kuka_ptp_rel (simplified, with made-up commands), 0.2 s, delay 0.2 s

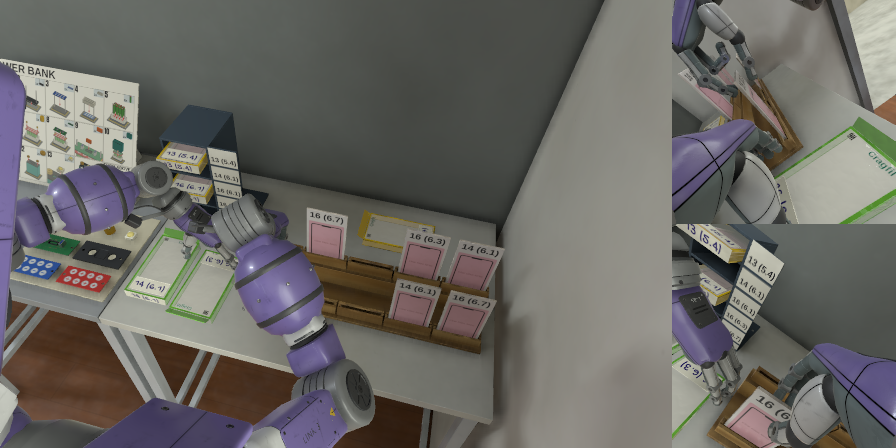R joints 63 21 -39 107 21 -99 43, 539 -86 152, 0 0 -100, 100 -1 0, 23, tips 15 28 124, 24 66 126, 6 66 125, -10 40 66. L joints 88 22 -80 54 111 -65 -72, 561 48 53, -1 -3 -100, 4 100 -4, 96, tips 15 16 121, 21 -110 122, 4 -110 123, -13 -110 120. Torso joints 486. Base. Camera -6 -326 857, 68 13 -72, 23 -97 5

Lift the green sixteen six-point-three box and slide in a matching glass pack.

R: GRIP(13.1)
R: SET_thumb({thumb_x 0.1, thumb_y 5.9, thumb_z 0.1})
R: SET_index({index_x 0.0, index_y -7.1, index_z 0.0})
R: SET_middle({middle_x 0.0, middle_y -5.1, middle_z -0.1})
L: GRIP(95.5)
L: SET_thumb({thumb_x -0.2, thumb_y -6.4, thumb_z 2.5})
L: SET_index({index_x 0.0, index_y 4.5, index_z 2.0})
L: SET_ring({ring_x 0.0, ring_y 2.4, ring_z 1.6})
